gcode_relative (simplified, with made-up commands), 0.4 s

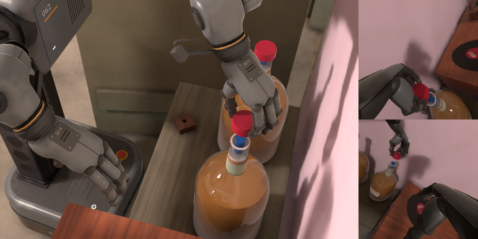R 431 -427 456, 0 0 -100, 100 0 0, 96, tips 17 -13 122, 29 106 124, 6 107 125, -18 107 121. L 640 -213 436, 1 -1 -100, -91 42 -2, 39, tips 17 -19 123, 26 -75 124, 6 -76 124, -14 -68 121. Camera 724 -774 1182, -21 56 -80, 93 36 0

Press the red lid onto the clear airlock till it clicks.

T2 G91 G1 X-0.6 Y-0.6 Z-14.4 A0.0 B0.0 C0.0 S25.0
